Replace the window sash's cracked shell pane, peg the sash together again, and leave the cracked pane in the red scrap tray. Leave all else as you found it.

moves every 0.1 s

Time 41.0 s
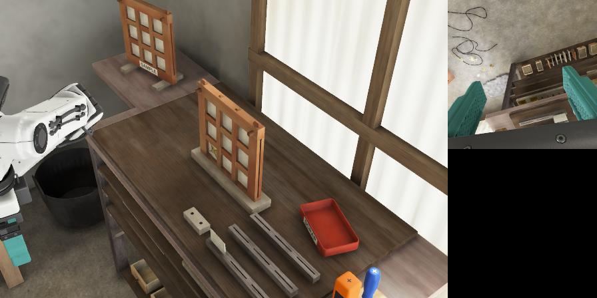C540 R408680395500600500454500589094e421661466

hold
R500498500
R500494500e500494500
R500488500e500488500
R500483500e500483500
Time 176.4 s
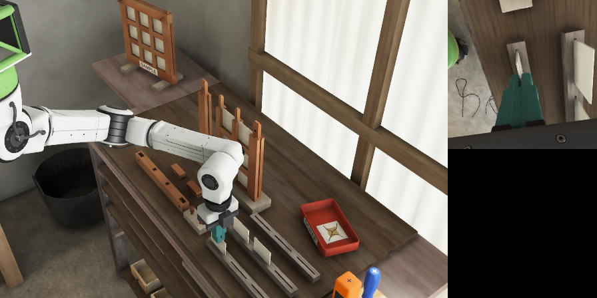C540 R495769471500600500582500558001e427710518

hold
R500500500
hold
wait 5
R500491500
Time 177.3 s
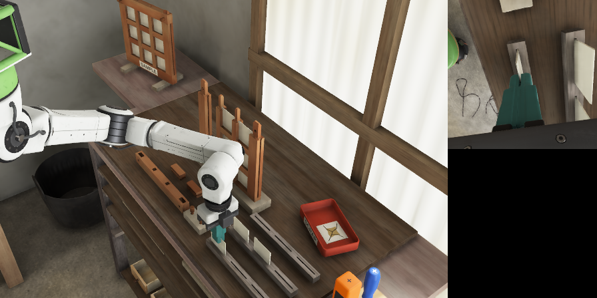C540 R495769471500600500582500558000e427710518

R500481500
R500470500e506485507
R500465500e507482508
R500462503
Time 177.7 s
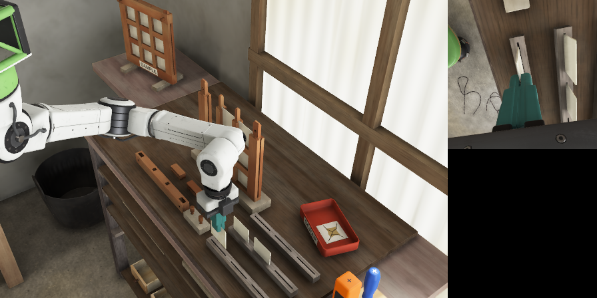C540 R495756471500600500582500558000e428705520

R498462508
R497462519e497472516
R495462528e491464522
R493462537e485467522
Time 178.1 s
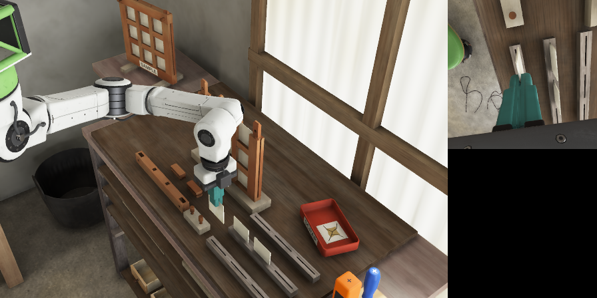C540 R494742479500600500582500558000e427694527

R492464540e480467522
R492464542e479463521
R492464542e479466518
R492465542e480472514
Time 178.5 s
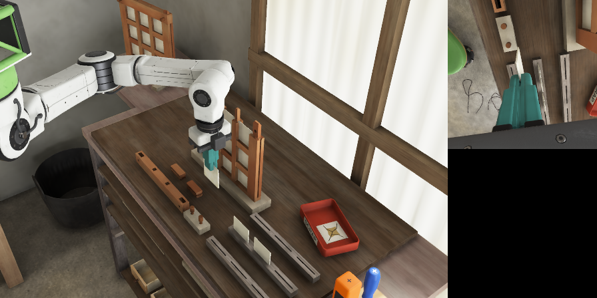C540 R490725498500600500582500558000e419680535

R492465542e477465514
R492464542e480465511
R492464542e482472508
R492465542e483476506
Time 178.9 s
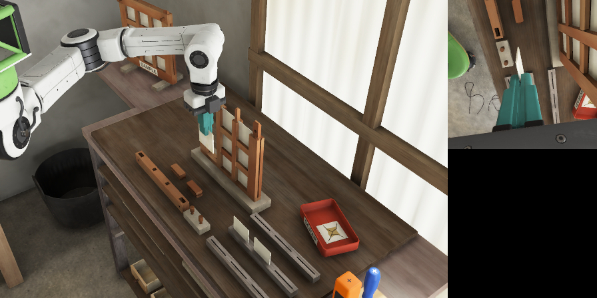C540 R487711515500600500582500558000e410667540

R492464542
R492465542
R495467543e489467501
R500472546e495467499
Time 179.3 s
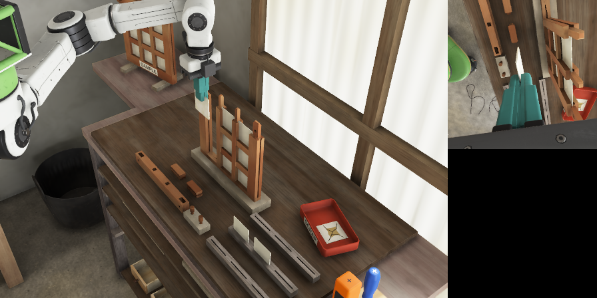C540 R484698531500600500582500558000e404656541

R505478549
R512488550
R516497547
R515500536
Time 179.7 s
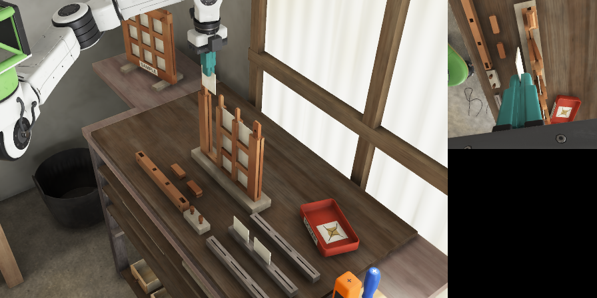C540 R489692554500600499582500558000e409650540

R511501524
R506501512
hold
hold
hold
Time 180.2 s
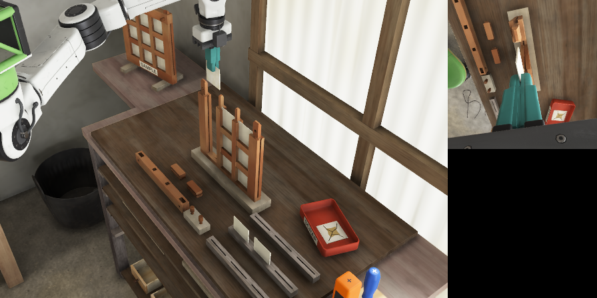C540 R491692558500600500582500558000e413650538

hold
R500507500
R500516500e499505502
R500524500
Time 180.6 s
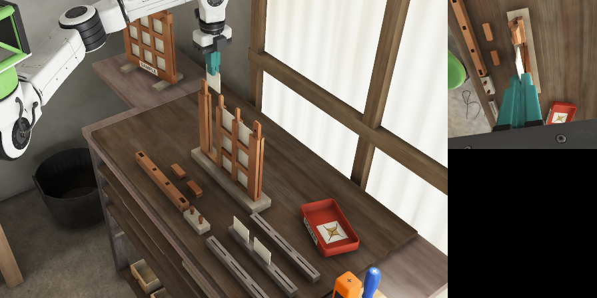C540 R491697558500600500582500558000e413651539

R500527499
R500525500
R500519500
R500515500
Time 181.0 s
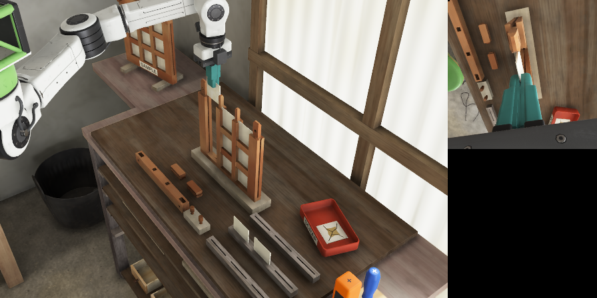C540 R491706558500600500582500558000e412657539

R500517499
R500525500
R500533500501500499500e495517501
R500532500504500494500e485516504
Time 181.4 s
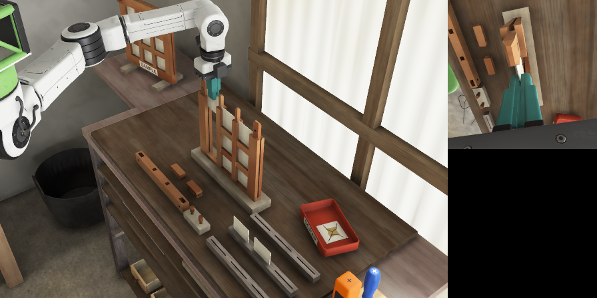C540 R492716558500600501582499558000e411663540

R500526500507500490500
R500522501510500486500
R501525501511500484500
R501529501511500484506
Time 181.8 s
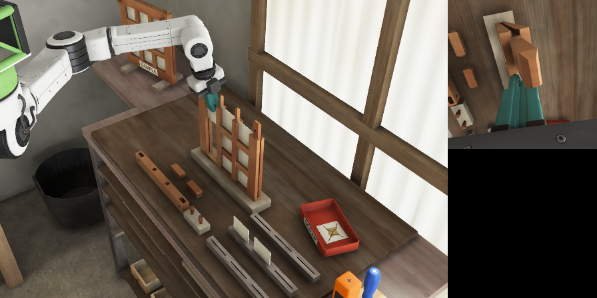C540 R491727558519597514579476556003e400670542

R502535501511500484500
R502541501509500486506e475531497
R502547500507500490500e483530495
R501547500504500494506e493528494
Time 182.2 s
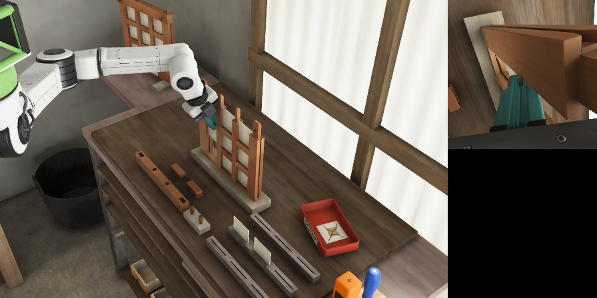C540 R492744558533591524574459553004e390681541

R501545500e499525494
R500536501
R500525501
R501516501
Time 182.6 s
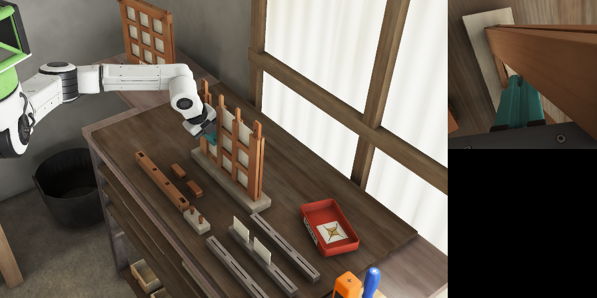C540 R492757558534591524574458553004e390690539

R501511501
R501506500
R500503500500500500500
R500503500500500500506
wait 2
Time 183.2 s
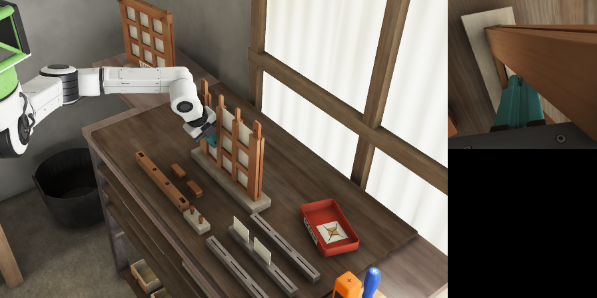C540 R492759558535590525574457552003e390691538

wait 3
R500503500500500501517
hold
R500503500500500500500
hold
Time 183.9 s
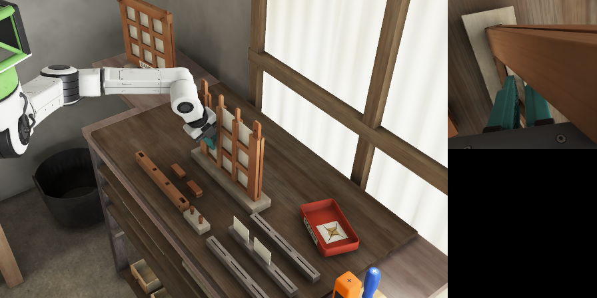C540 R492760558535591524574458552018e390691538

hold
hold
hold
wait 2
R497492498500500500518
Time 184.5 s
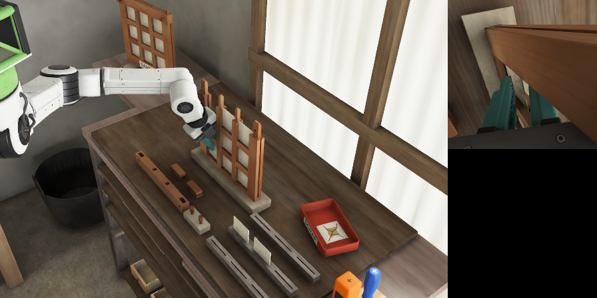C540 R492760558535591525574458552020e390691538

R493482495
R488469492
R485461489
R484459489e483476506
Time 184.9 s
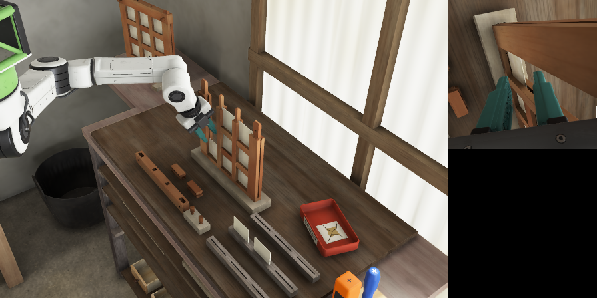C540 R487747555535590525574457552033e385686540

R483465489499500502500
R482480491497500504500
R482499493496500506500
R479520495493500509500
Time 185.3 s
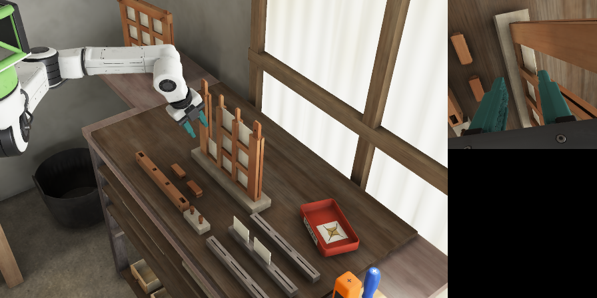C540 R479741552529593521576464554038e380680541

R476536496491500512500
R474546496490500514500
R474548496490500514500e507517496
R474548496490500514500e508516496
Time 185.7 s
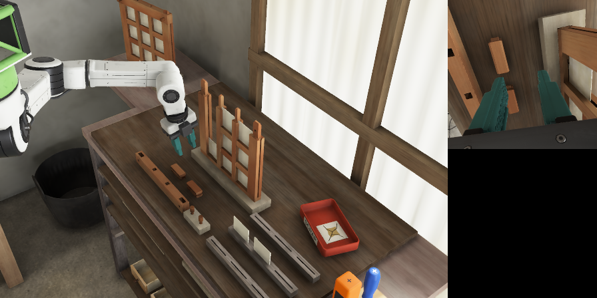C540 R468760550510599507581488558038e381686540

R476545497492500512500e509515496
R485535498495500508500e507515495
R493524499498500504500e505512496
R498512499499500501500
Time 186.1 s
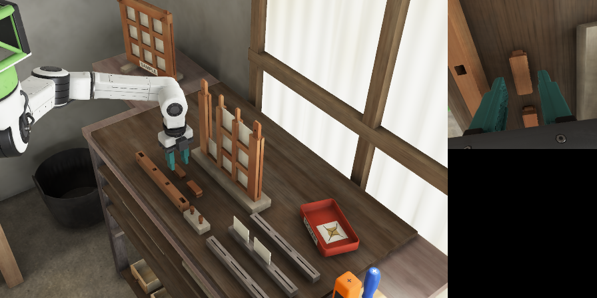C540 R463774549500600500581500558038e384692538

hold
hold
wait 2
R500505501
R500511501
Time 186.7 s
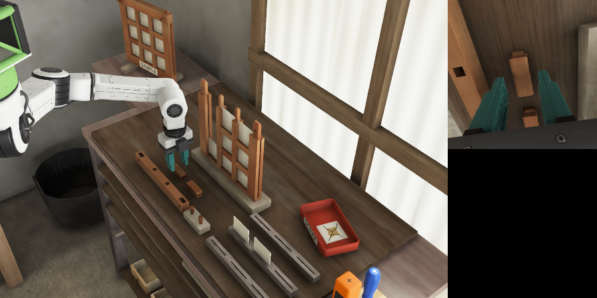C540 R463774549500600500581500558038e384693537

R500514500
R500513500
R499508500
hold
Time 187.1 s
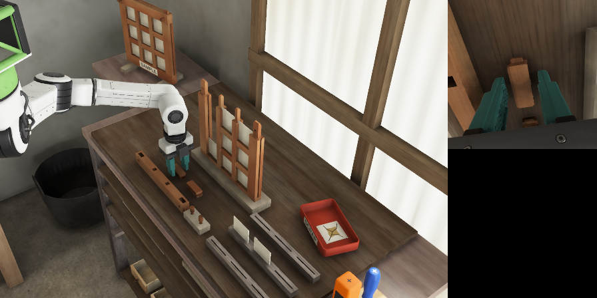C540 R463779549500600500581500558038e385696536

hold
hold
R500500499500500500479
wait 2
R500499500
hold
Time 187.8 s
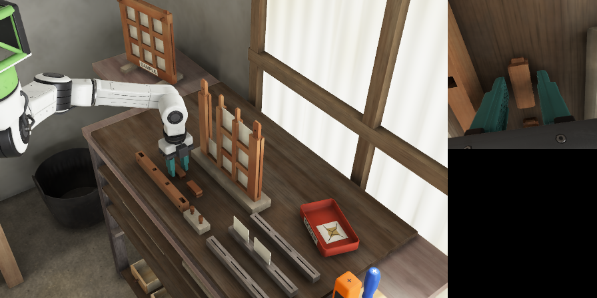C540 R463780549500600500581500558032e385696536

hold
hold
hold
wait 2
R500490500
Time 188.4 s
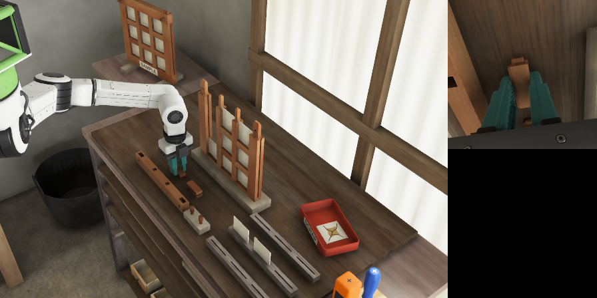C540 R463780549500600500581500558021e385696536

R501479500
R502466500503500497500e490482506
R505460501505500493500e482480506
R507462501508500488500e478484504
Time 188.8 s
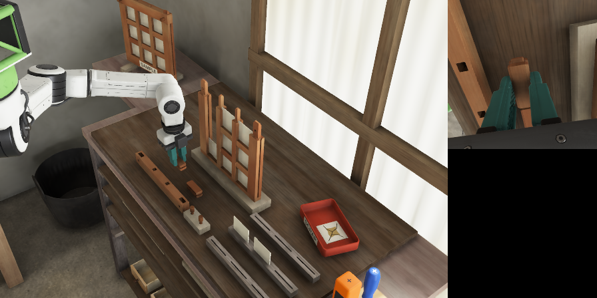C540 R464767550505600504581494558021e381690538

R509468501510500486500e475490501
R510470501511500484500e475493499
R511471501511500484500
R510471501511500484500
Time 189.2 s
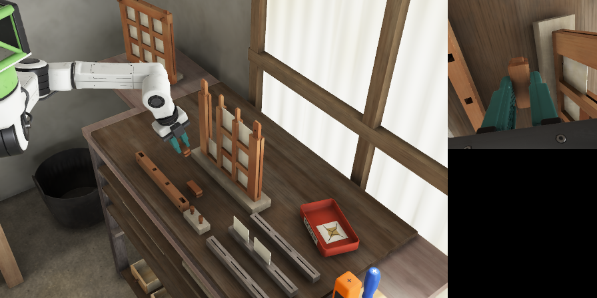C540 R468755550526595519577468555021e370687538

R510470501511500484500
R510469502512500484500
R510470501512500484500
R509469501511500484500
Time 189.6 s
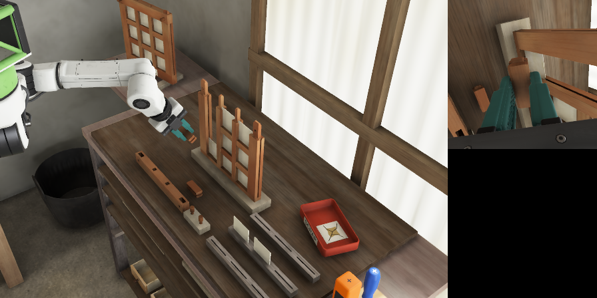C540 R472742551547582534567442547021e362687536

R509469501511500484500
R509469501511500484500
R509468500512500484500
R508468500512500484500
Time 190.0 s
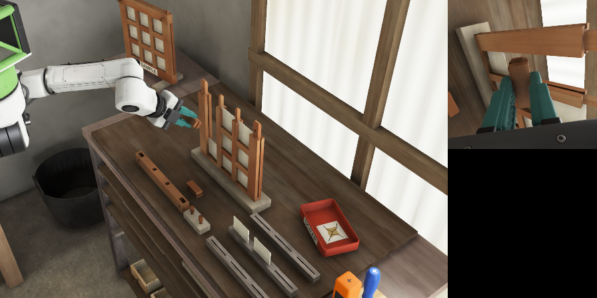C540 R476729551563562545551422536021e355692533

R509468500511500484500
R508468500511500484500
R508468500512500484500
R509468501512500483500
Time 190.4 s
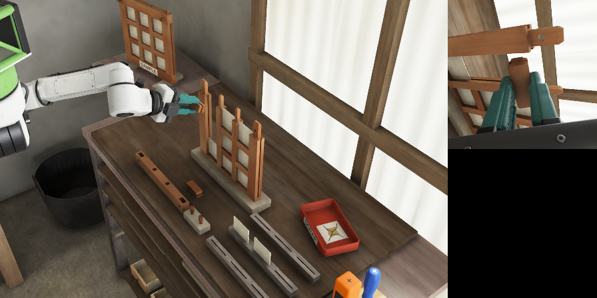C540 R479717551574542553534409524021e352700527

R512471503511500484500
R517475508511500484500
R522479512511500484500
R522486514510500487500
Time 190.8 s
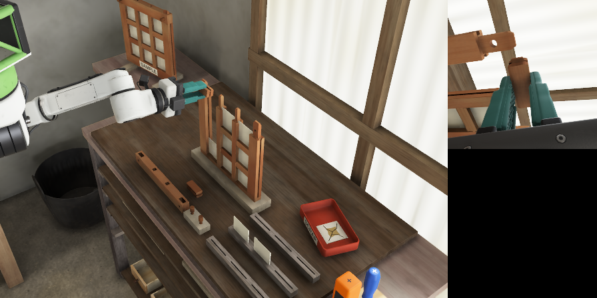C540 R486705554581511558509401507021e355712522

R519492513507500491500
R511497508504500495500
hold
hold
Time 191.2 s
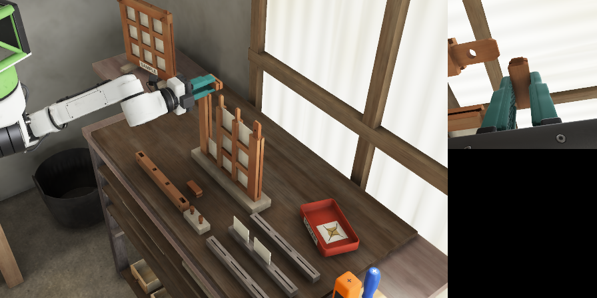C540 R491703558581500558500400500021e360717520

hold
hold
R500507500
R500515500
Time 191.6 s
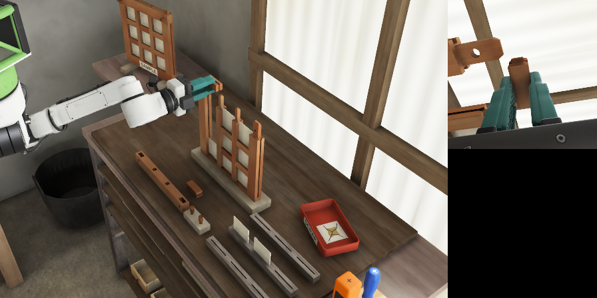C540 R491705558581500558500400500021e360718519

R500522500
R500525500
R500524499
R500519500
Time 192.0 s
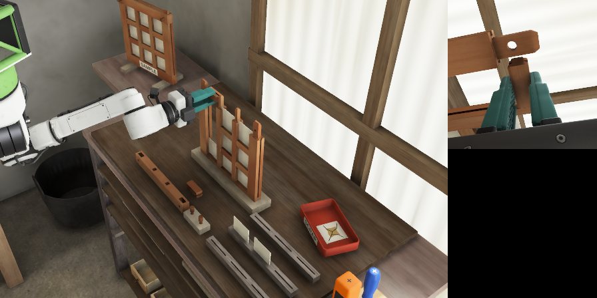C540 R491714558581500558500400500021e360724514

R500515500
R500515500
R500520500
R500525499
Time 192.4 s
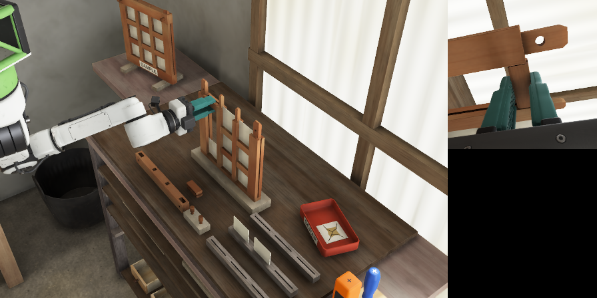C540 R491721558581500558500400500021e360727510

R500528499
R500529500
R500529500
R500529500
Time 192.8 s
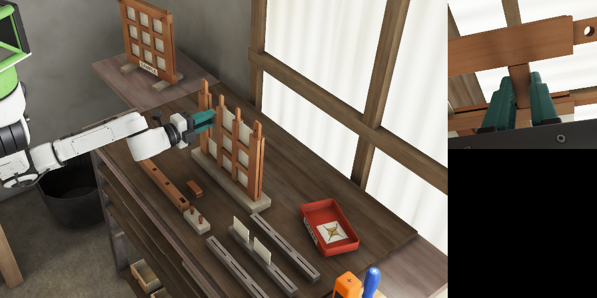C540 R491733558581500558500400500021e361733503

R500530500
R500530500
R500529500
R500528500
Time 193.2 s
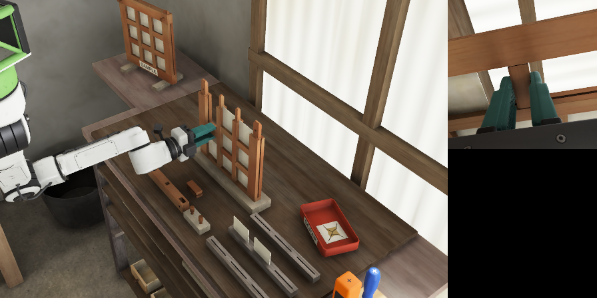C540 R491747558582500558500400500021e363739496

R500525500
R500521500
R500516500
R500511500
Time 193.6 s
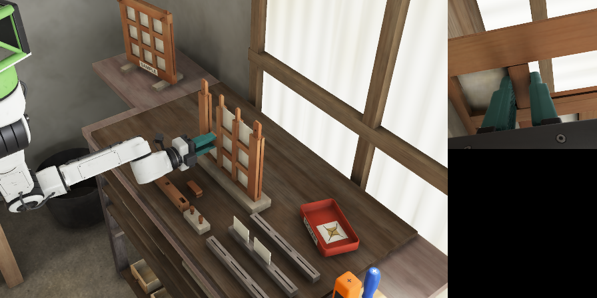C540 R491755558582500558500400500021e366742490

R500505500
R500502500
hold
hold
R501501500500500500515
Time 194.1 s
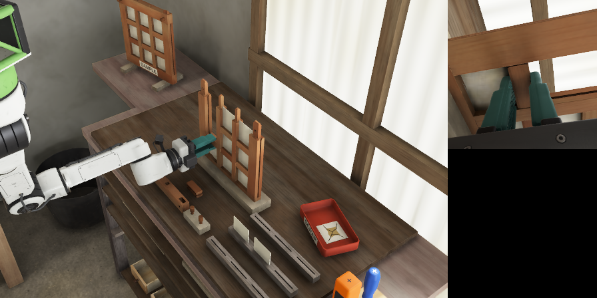C540 R491756558582500558500400500021e366743489

hold
hold
R500501500499500501500
hold
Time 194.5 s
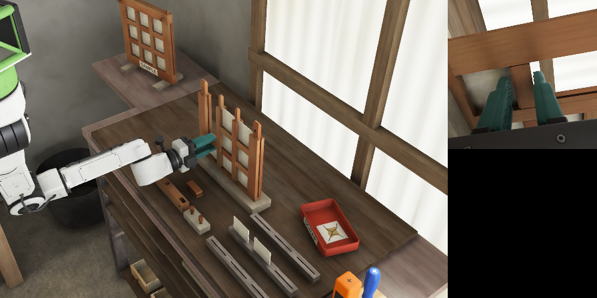C540 R491756558582500558500400500032e367743489

hold
hold
hold
R493498495498500504500
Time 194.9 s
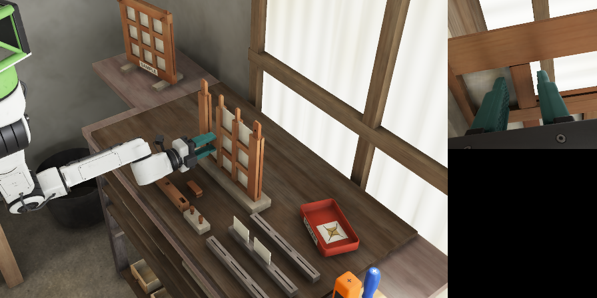C540 R491756558582500558500400500036e366743490

R485498489495500508500
R479497484492500511500
R479496480490500514500
R486494477489500516500
